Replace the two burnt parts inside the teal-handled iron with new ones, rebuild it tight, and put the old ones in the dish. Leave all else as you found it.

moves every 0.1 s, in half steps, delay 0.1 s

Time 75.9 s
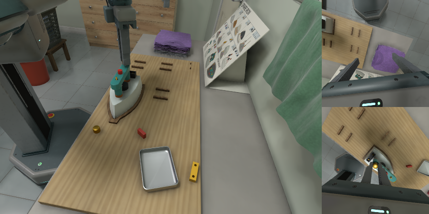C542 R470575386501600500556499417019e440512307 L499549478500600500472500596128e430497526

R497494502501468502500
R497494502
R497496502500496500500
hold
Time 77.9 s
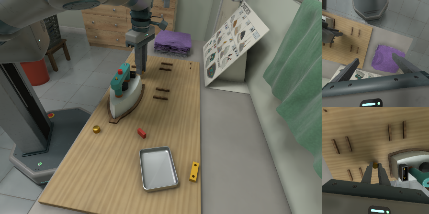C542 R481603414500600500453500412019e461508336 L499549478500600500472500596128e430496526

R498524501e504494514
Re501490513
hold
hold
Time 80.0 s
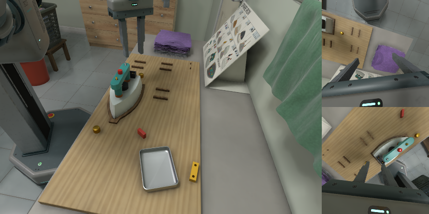C542 R473570390501600501406501467045e437495315 L499549478500600500472500596128e430497526

R460484386498606501500e425542410
R466498408498584501500
R476508435498562501500
R484508463498536501500
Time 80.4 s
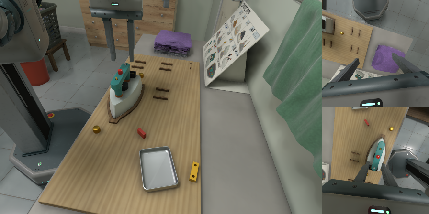C542 R469569377501600501400501509045e426502302 L499549478500600500472500596128e430497526

hold
hold
hold
hold
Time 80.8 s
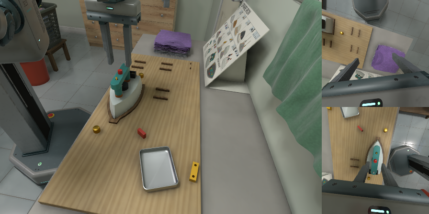C542 R468570374500600500401500516045e425503300 L499549478500600500472500596128e430497526

R499514498
R499532498
R499550498
R500560500
R498554501
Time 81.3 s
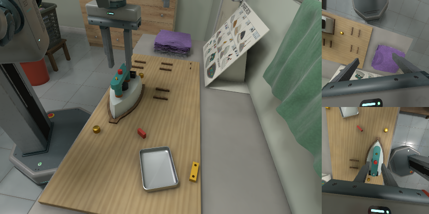C542 R468575374500600500401500516045e426505300 L499549478500600500472500596128e430497526

R498540501
R497522502
hold
hold
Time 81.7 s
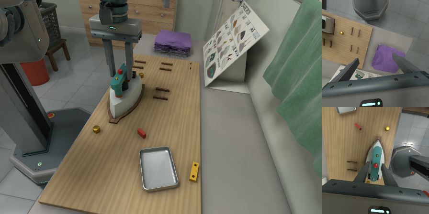C542 R468582374500600500401500516045e427507300 L499549478500600500472500596128e430497526

R498500501500500500460
R498500501500500500460
R498500501498500501460
R498498501500500500490
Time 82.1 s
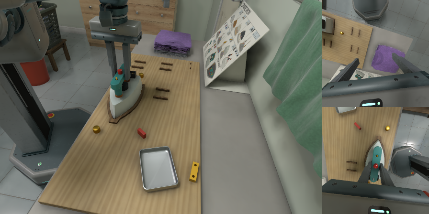C542 R468582374500600500401500516027e427507300 L499549478500600500472500596128e430497526

R498498501500500500490
R498500501500500500490
hold
hold
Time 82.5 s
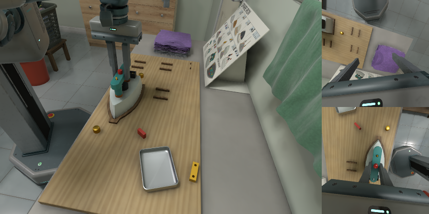C542 R468582374500600500401500516027e427507300 L499549478500600500472500596128e430497526

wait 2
R497472502
R497442502e494482506
R497404502e486468508
R496376500e484458512
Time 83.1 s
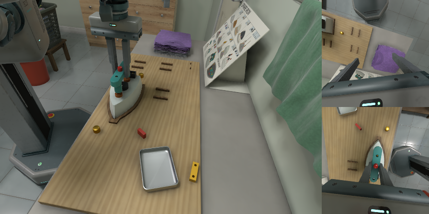C542 R468576374500600500401500516027e426505300 L499549478500600500472500596128e430497526

R500364500500502500500e483448518
R507366496500506500500e485446521
R521398489498516501500e492458521
R540440480499528498500
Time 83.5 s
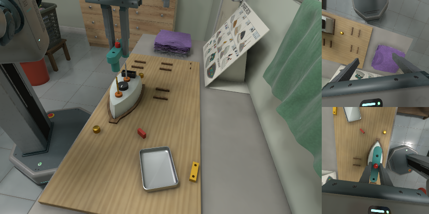C542 R469556373500600500402500519027e423498302 L499549478500600500472500596128e430497526

R553498472497538499500
R563546465499544498500
R565582464500546500500
R566604466500546500500
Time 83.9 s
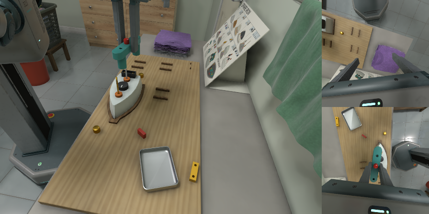C542 R479559368500600500408500540027e425498303 L499549478500600500472500596128e430497526

R563616468499544498500
R559622470499542498500
R555624471499538498500e534546498
R548620475501534497500
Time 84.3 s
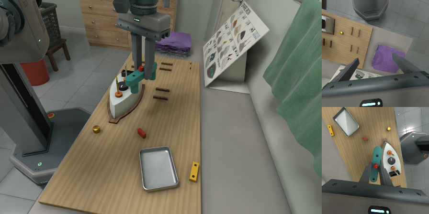C542 R490581363499600500422500562027e430504303 L499549478500600500472500596128e430497526

R535606481501526497500
R521586489501516497500
R508560495
R502542499
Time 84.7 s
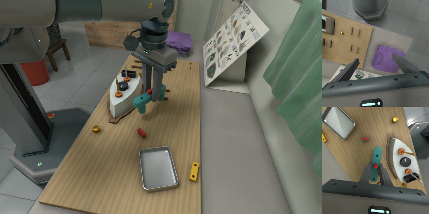C542 R494594361500600500427500569027e433510303 L499549478500600500472500596128e430497526

R500528500500502500500
R497522499
R498514501
hold
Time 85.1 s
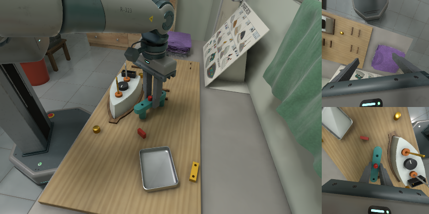C542 R494598361500600500428500569027e434511303 L499549478500600500472500596128e430497526

hold
hold
hold
R497500499500500500519
hold
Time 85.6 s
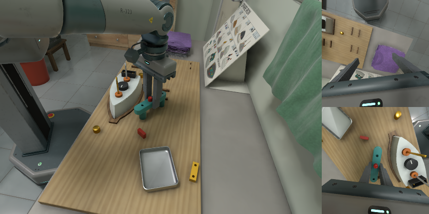C542 R494598361500600500428500570029e434511303 L499549478500600500472500596128e430497526

hold
hold
R497484502
R497462502
